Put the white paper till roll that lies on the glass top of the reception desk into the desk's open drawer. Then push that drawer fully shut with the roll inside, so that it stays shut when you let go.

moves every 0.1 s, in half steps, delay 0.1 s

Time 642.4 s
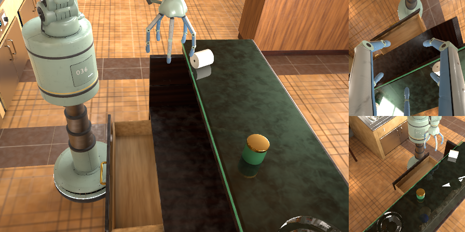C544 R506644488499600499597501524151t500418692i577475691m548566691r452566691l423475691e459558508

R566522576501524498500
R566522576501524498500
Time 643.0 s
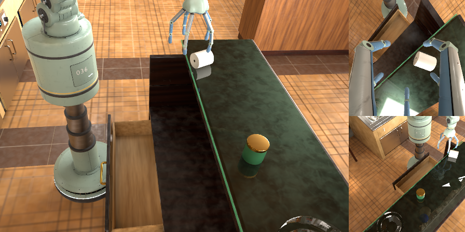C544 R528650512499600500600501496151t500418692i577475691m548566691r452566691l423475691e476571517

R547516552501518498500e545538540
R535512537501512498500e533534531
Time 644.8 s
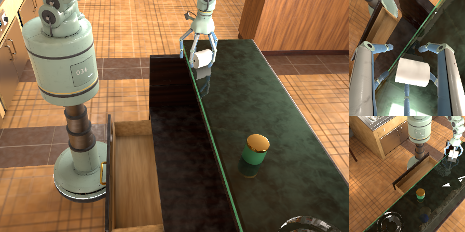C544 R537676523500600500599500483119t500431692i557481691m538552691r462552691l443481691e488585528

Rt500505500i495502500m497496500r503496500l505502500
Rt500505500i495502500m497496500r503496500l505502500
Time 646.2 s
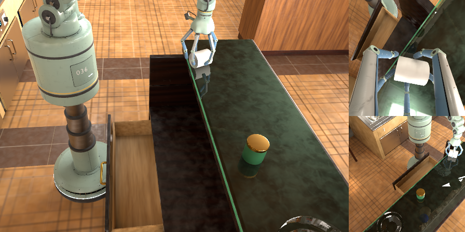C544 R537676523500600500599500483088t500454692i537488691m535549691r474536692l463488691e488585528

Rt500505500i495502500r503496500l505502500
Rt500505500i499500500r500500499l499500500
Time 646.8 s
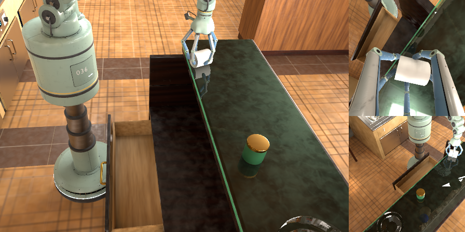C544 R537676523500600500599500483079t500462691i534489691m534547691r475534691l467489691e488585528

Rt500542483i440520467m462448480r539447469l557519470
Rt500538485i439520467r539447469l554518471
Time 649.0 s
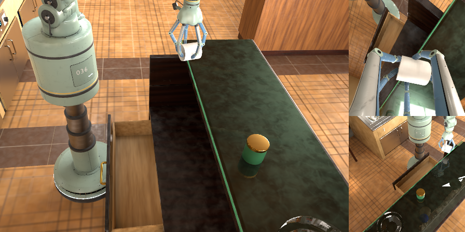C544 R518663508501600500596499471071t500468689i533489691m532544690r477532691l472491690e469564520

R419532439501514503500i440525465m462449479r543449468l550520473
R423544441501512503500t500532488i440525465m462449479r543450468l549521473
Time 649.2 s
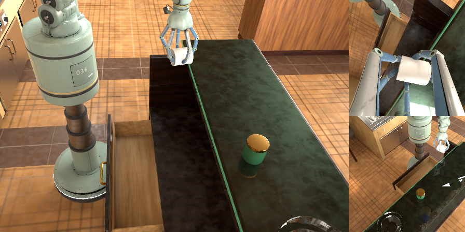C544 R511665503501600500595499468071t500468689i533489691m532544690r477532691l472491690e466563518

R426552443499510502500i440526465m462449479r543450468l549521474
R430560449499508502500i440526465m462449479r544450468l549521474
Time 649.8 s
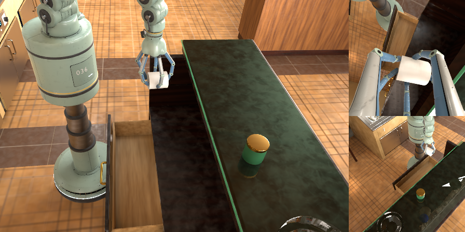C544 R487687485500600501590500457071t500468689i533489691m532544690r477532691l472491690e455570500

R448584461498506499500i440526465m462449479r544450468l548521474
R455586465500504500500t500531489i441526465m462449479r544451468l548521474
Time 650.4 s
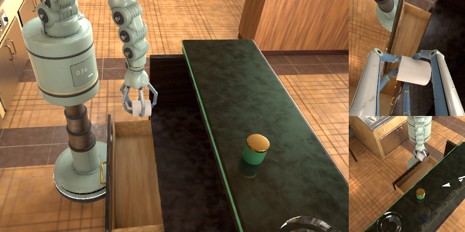C544 R473716474500600501588501453071t500468689i533489691m532544690r477532691l472491690e455592484

R490604490i441527465m462449479r545450467l547521475
R492606498i441527465m462449479r545451468l547521475
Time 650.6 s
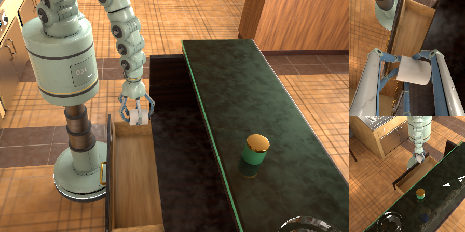C544 R471728472500600501588501452071t500468689i533489691m532544690r477532691l472491690e457602481

R497606501i441527465m462449479r545451468l547522475
R500606500498502499500i441527465m462449479r545451468l547522476
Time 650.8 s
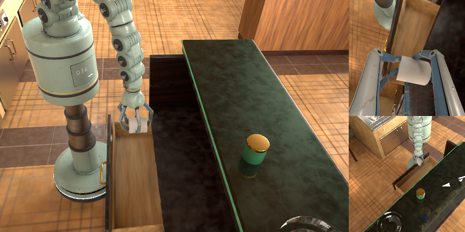C544 R470736472500600501588501452071t500468689i533489691m532544690r477532691l472491690e459607479

R503608499t500529490i441528465m462449479r545451468l546522476
R502608501i441528465m462449479r545451468l546522476
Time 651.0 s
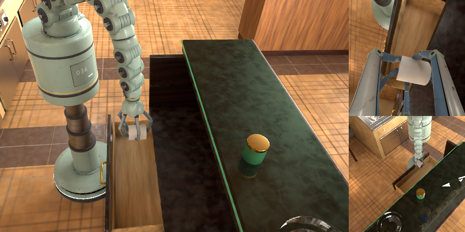C544 R470751472499600501587501451071t500468689i533489691m532544690r477532691l472491690e462624477

R503606504i441528465m462449479r545451468l546522476
R504606502i441528465m462449479r545451468l546522476
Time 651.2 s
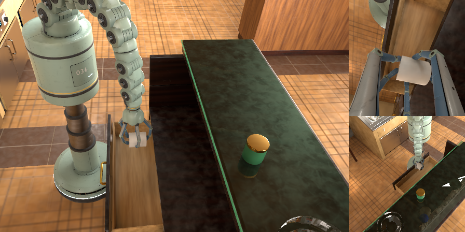C544 R470760472499600501587502451071t500468689i533489691m532544690r477532691l472491690e463630477

R501606503i441528465m462449479r545451468l546522476
R501600498496500498500i441528464m462449479r545451468l546522476
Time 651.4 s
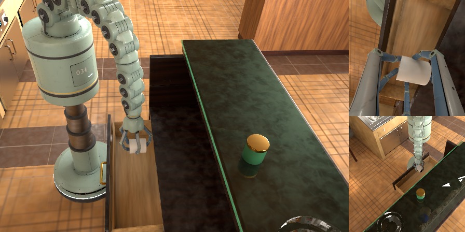C544 R470774472499600502587502451071t500468689i533489691m532544690r477532691l472491690e464647478

R501590498t500528490i441528464m462449478r546451467l546522476
R504568502i442528464m462449478r546452467l545522476
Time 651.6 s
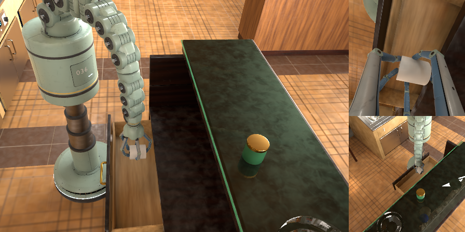C544 R470783472499600501587502451071t500468689i533489691m532544690r477532691l472491690e465652478

R505546503i442528465m462449478r546452467l545522476
R501524503i443528466m462449479r545452469l545522477
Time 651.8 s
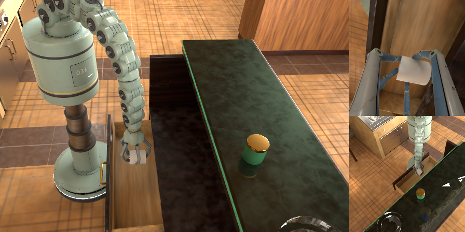C544 R470792472499600500587501451071t500468689i533489691m532544690r477532691l472491690e464663480

Rt501528491i443529466m462450479r545453469l545522477
Ri442529465m462450479r546452468l545522477
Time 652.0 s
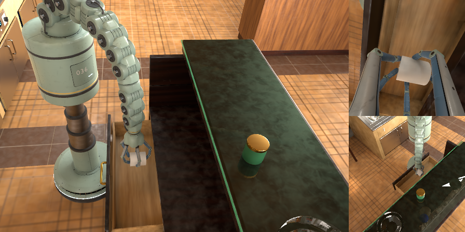C544 R470794472499600500587501451071t500468689i533489691m532544690r477532691l472491690e464664480

Rt501527491i442529465m462450479r546452468l545523477
Ri442529465m462450479r546452468l544523477
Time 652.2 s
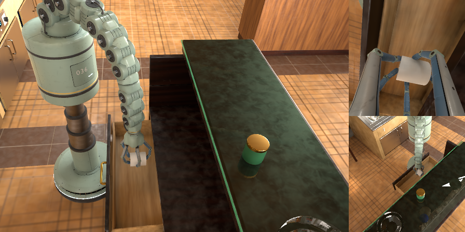C544 R470794472500600500587500451071t500468690i533489691m532544690r477532691l472491690e464663480

Ri442529466m462450479r546452468l544523477
R500502500i442529465m462450479r546452468l544523477
R500512500i442529465m461450479r546453468l544523477e498512499
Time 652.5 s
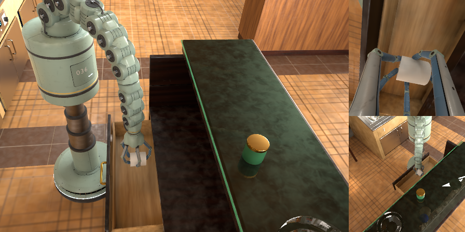C544 R470794472500600500587500451071t500468690i533489691m532544690r477532691l471491690e464664480

R502526501i442530465m461450479r546453468l544523477e500526500
R502538501t501526491i442530464m461450478r546453468l544523477e500538500
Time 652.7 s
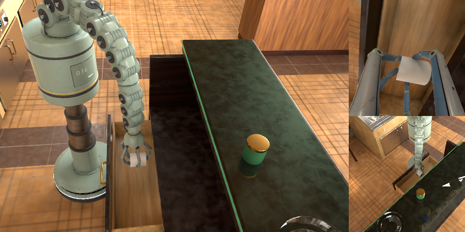C544 R470796472500600500587500451071t500468690i533489691m532544690r477532691l471491690e464665480

R500548500i442530464m461450478r547453467l544523477e499548502
R500548500i442530465m461450479r547453468l543523478e497548501
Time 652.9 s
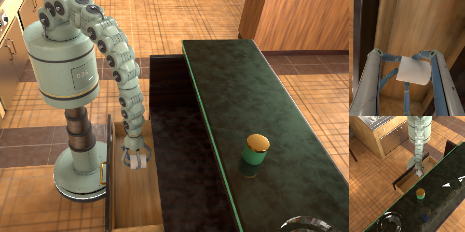C544 R470802472500600500587500451071t500468690i533489691m532544690r477532691l471491690e464672480

R500536500i443530465m461450478r547453468l543523477e498536499
R500530500i442530464m461450478r547453468l543523477e500530500
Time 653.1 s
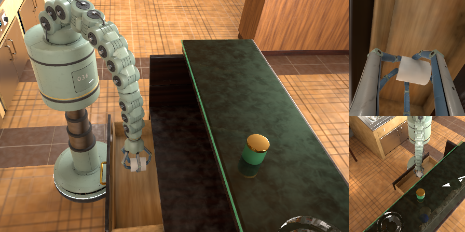C544 R470806472500600500587500451071t500468690i533489691m532544690r477532691l471491690e464676480

R499532502t501526492i442530465m461450479r547453468l543523478e500532500
R499534502i442530465m461450479r547453468l543524478e500534500
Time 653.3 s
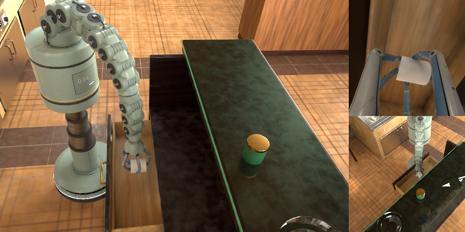C544 R470809472500600500587500451071t500468690i533489691m532544690r477532691l471491690e464678480

R500534500t501525492i442530465m461450479r547453468l543524478e500534500
R501534498i442530465m461450479r547453468l543524478e500534500
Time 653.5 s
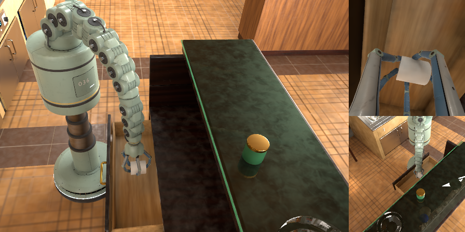C544 R470814472500600500587500451071t500468690i533489691m532543690r477532691l471491690e464683480

R500532500t501525492i442530465m461450479r547453468l543524478e500532500
R500530500t501525492i442530465m461450479r548454468l542524478e500530500
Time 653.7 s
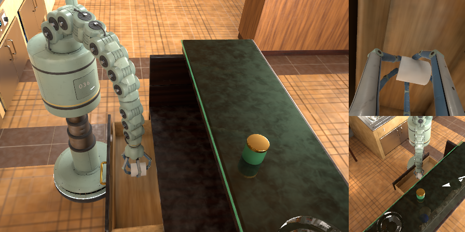C544 R470817472500600500587500451071t500468690i533489691m532543690r477532691l471491690e464687480

R500530500t501525492i442530465m461450479r548454468l542524478e499530497
R500534500t501525492i442530464m461450478r548454468l542524478e499532497
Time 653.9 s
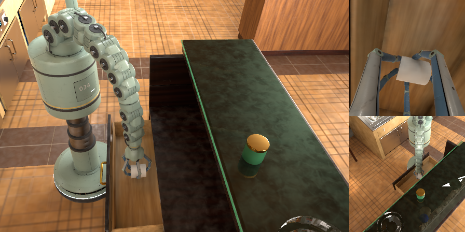C544 R470820472500600500587500451071t500468690i533489691m532543690r477532691l471491690e464689480

R500538500t501525492i442530464m461450478r548454468l542524478e500538500
R500538500t501525492i442529465m461450478r548454468l542525478e500536500
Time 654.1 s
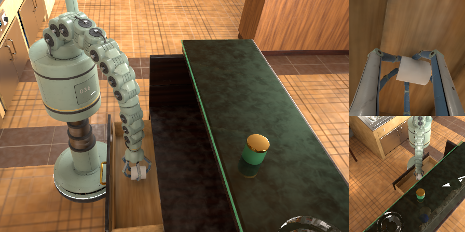C544 R470825472500600500587500451071t500468690i533489691m532543690r477532691l471491690e464694480

R500528500t501525492i442529465m461450478r548454468l542525478e501526498
R500514500t501525492i442529464m461450478r548454467l542525478e503516499
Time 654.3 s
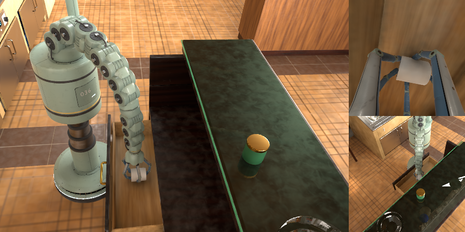C544 R470828472500600500587500451071t500468690i533489691m532543690r477532691l471491690e464696480

Rt501525492i442529464m461450478r548454467l542525478
Rt501525492i442529465m461450478r548454468l542525478
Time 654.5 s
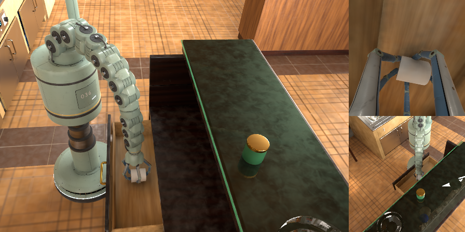C544 R470828472500600500587500451071t500468690i533489691m532543690r477532691l471491690e464698479

Rt501524492i443529465m461450478r548455469l542525478
Rt501524492i442529465m461450478r548455468l541525478
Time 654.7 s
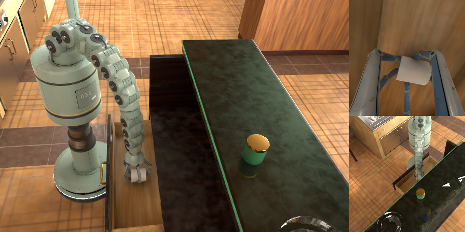C544 R470828472500600500587500451071t500468690i533489691m532543690r477532691l471491690e464698480

Rt501522493i445522469m464454482r541454471l540518481
Rt500510498i474513491m483478496r521479492l518511494
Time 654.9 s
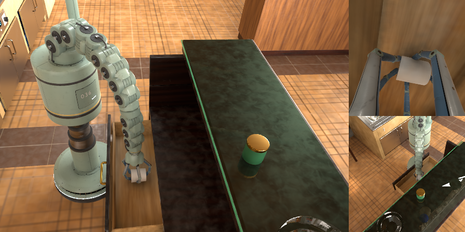C544 R470828472500600500587500451071t500468690i533489691m532543690r477532691l471491690e464698480

Rt500499500i500500501m500500501r500500501l500500501
Ri501500500m501501500r500501500l499500500
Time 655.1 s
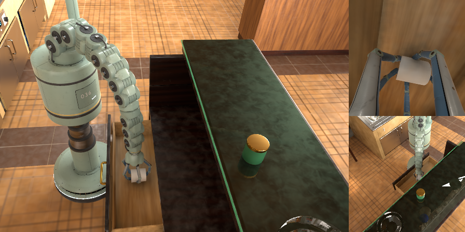C544 R470828472500600500587500451072t500467690i534489691m532544690r476533691l470490690e464698480

Rt500499499i501500499m501502500r499501499l499500499
Rt500499499i501500499m501501500r499501499l499500499
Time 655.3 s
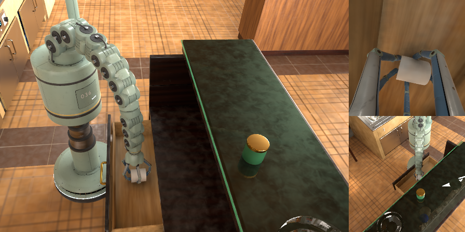C544 R470828472500600500587500451077t500465690i536488692m533545690r475534691l469490691e464698479

Rt500497500i502499500m502502500r498502500l497499500
Rt500486501i512496500m505507501r495507501l485495501
